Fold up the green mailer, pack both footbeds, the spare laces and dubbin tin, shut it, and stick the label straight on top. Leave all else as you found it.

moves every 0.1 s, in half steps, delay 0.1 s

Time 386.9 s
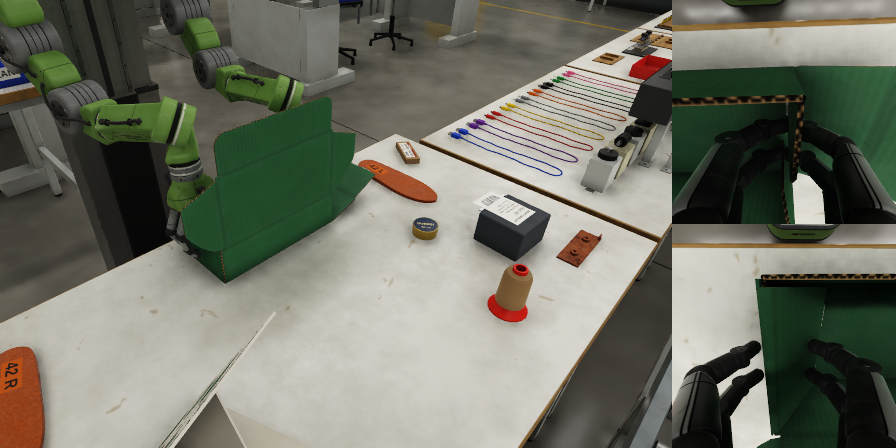C537 R435653434510599490568500574051t519467646i518534647m482533646r482467646e365603482 L482661486514598485573500568000t519513648i518499639m482493642r482507641e422603553

R498500501499500498500t500503500i500498500m500498500r500502500
R494504502496500493500t500505500i500499499m500495500r500505500
R492508503491500486500
R490512501487500481500t500505500m500495500r500505500
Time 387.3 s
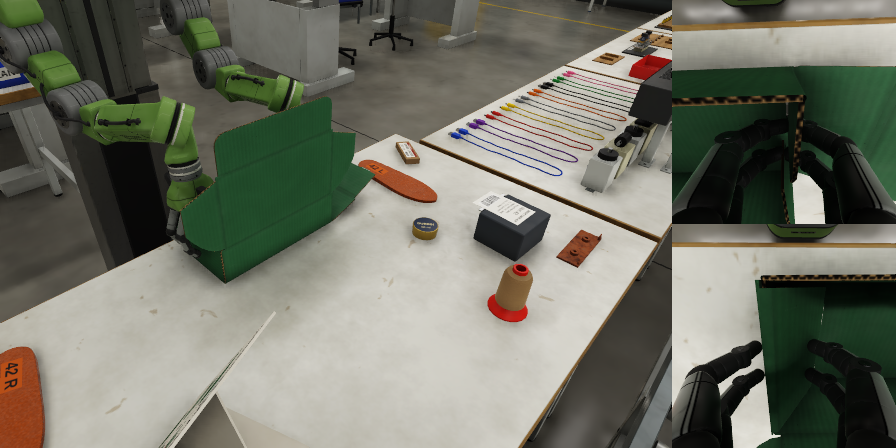C537 R435653434512599489568500574049t519469647i518534647m482532646r482469646e364604483 L482661486514598485573500568000t519513648i518499639m482493642r482507641e422603553

R487512500487500481500t500505500i500500501m500495500r500505500
R487512500487498481500t500505500i500500501m500500501
R489512499487498481500t500505500m500501500r500504500
R489512499487498481500t500505500r500504500
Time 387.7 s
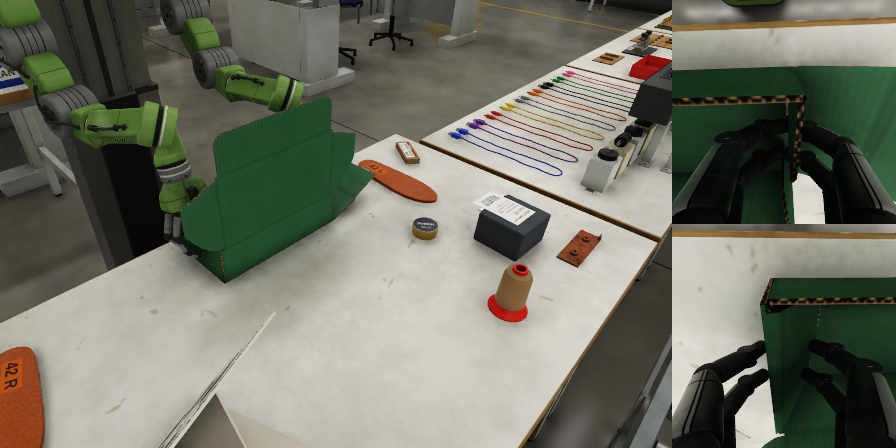C537 R434656434525595482567497574044t519476646i518535647m482528647r482475646e355608488 L482661486514598485573500568000t519513648i518499639m482493642r482507641e422603553

R487512500487500481500t500505500i500499500r500504500
R487506500487500481500t500505500r500504500
R487502500488498483500t500505500i500499500r500504500
R491498499492498488500t500505500i500499500r500504500
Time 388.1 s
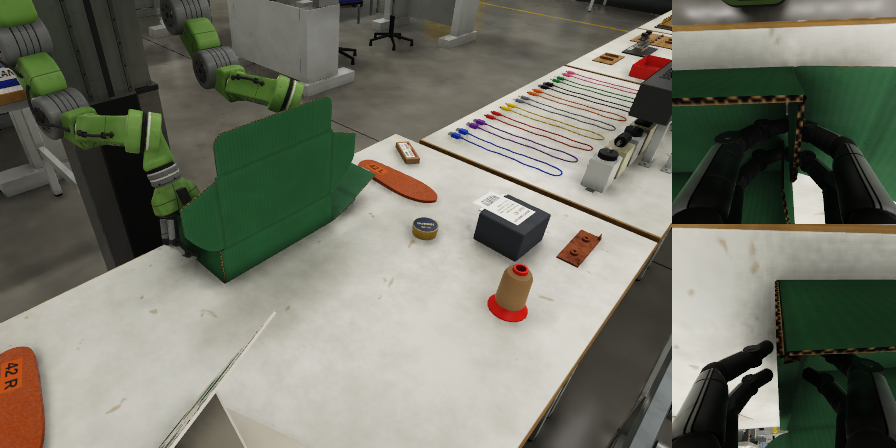C537 R432657434537589474566494575039t519482646i518536647m482530647r482479646e347612494 L482661486514598485574500568000t519513648i518499639m482493642r482507641e422603553

R492498496t500505500i500499500r500504500
R494496494497500499500t500505500i500499499r500504500
R494496494t500505500i500499499r500504500
R494494496t500505500i500500499m500499500r500504500
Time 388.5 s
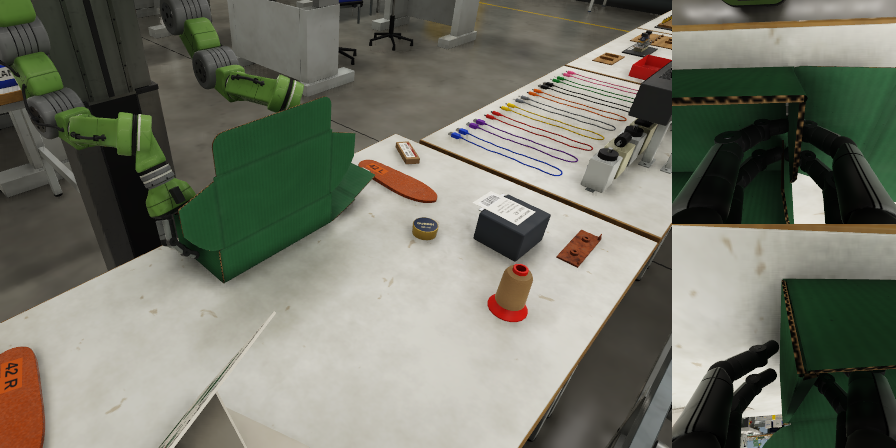C537 R431657433541586471565494576035t519488646i518539647m482531647r482484646e343613496 L482661486514598485574500568000t519513648i518499639m482493642r482507641e422603553

Rt500505500m500499500r500504500
R497496497t500505500m500499500r500504500
Ri500499500r500504500
Ri500499500r500504500
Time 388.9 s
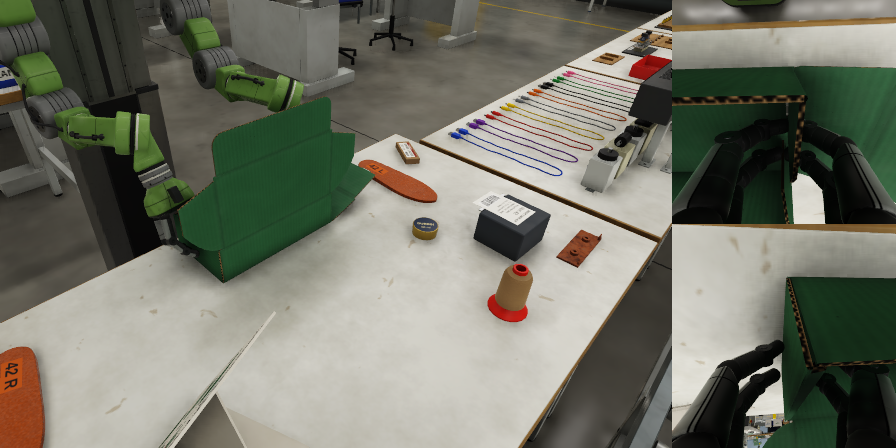C537 R430656432541586471565494576031t519494647i518541646m482532647r482488646e343613496 L482661486514598485574500568000t519513648i518499639m482493642r482507641e422603553

Rt499500500i500499500m500499499r500505500
Rr500505500
Rt500501499i500499500r500502500
Rt500514493i500478497m500478495r500517491
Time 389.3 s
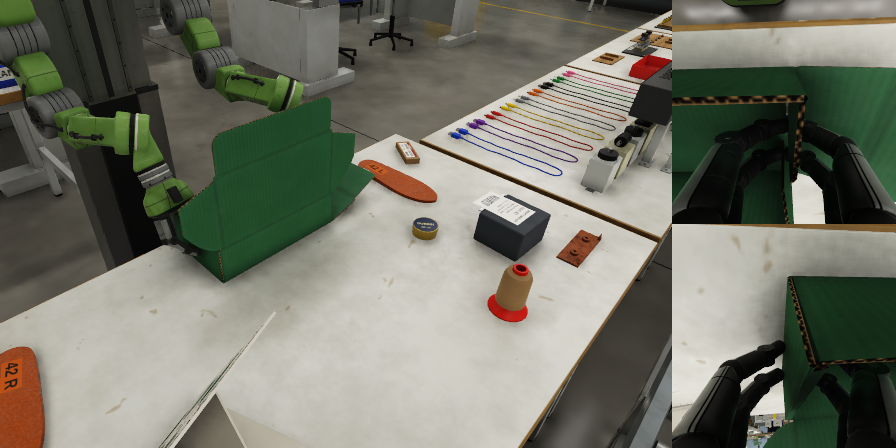C537 R430656432541586471565494576031t518495647i518542646m482533647r482493647e343613496 L482661486514598485574500568000t519513648i518499639m482493642r482507641e422603553

R499498503t501526484i500458488m500459484r500533477
R499496509500502500500t500532476i500447477m500449473r500541464
R499494517500504500500i500454480m500453475r500539466
R500490519t500526481i500466486m500462481r500535472
